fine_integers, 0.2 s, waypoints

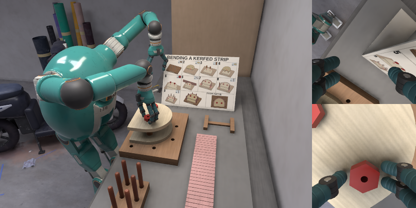R 414 -68 161, 0 0 -100, 89 -45 0, 43, tips 0 -30 145, 12 29 146, -12 30 146. L 300 291 226, 0 1 -100, 69 72 0, 62, tips 0 40 146, 12 -39 147, -12 -39 147. Base. Camera 815 -774 739, -38 76 -53, 91 42 -6
41352,-6781,16094,26722,16514,73,4287,0,-3050,14515,1152,2938,14632,-1151,2956,14637,29970,29118,22578,-11735,-29098,-97,6201,0,4017,14574,1152,-3875,14669,-1151,-3913,14688,0,0,0

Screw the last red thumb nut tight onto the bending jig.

41319,-6873,16094,22136,22304,72,4319,0,-3067,14515,1151,2948,14625,-1152,2917,14629,29956,29123,22551,-11733,-29094,-93,6190,0,3990,14571,1152,-3908,14672,-1151,-3879,14685,3,1,0
